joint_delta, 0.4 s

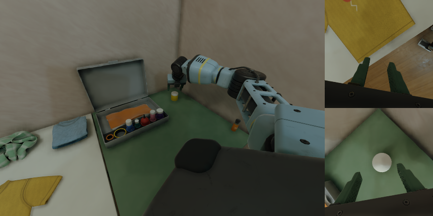R joints 113 76 -82 72 68 -71 49, 551 -694 883, 30 -35 -89, -77 -64 -1, 72. L joints 130 70 -86 132 90 -91 -9, 424 296 947, 21 -1 -98, -92 -34 -19, 37. Torso joints 349. Base. Head -53 37. Camera 186 -70 1264, 48 -64 -60, -80 -60 0

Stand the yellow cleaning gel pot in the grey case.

R496499504481502509480500 B500500500 E500500
